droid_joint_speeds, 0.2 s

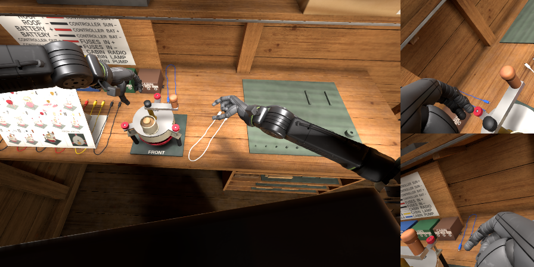R joints 15 58 -43 122 26 -24 98, 467 -113 1099, 15 85 -50, 98 -17 0, 27, tips 13 12 105, 13 66 105, 5 37 62, -9 34 55, -18 33 49. L joints 113 49 -125 116 67 -39 49, 515 140 1164, 1 0 -100, -86 51 -1, 45, tips 12 -10 104, 20 -68 106, 5 -68 105, -9 -34 56, -18 -33 50. Torso joints 915. Base. Camera 119 -10 1568, 49 -7 -87, -15 -99 0

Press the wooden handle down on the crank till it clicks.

[-0.08, 0.05, 0.04, 0.02, -0.02, 0.06, 0.01, 0.67, 0.000, 0.000, 0.000, 0.000, 0.000, 0.000, 0.000, 0.000, 0.000, 0.000, 0.000, 0.000, 0.000, 0.000, 0.000, -0.01, 0.06, -0.01, 0.01, 0.00, 0.01, -0.05, 0.44, 0.000, 0.000, 0.000, 0.000, 0.000, 0.000, 0.000, 0.000, 0.000, 0.000, 0.000, 0.000, 0.000, 0.000, 0.000, 0.000, 0.000, 0.000, 0.00]
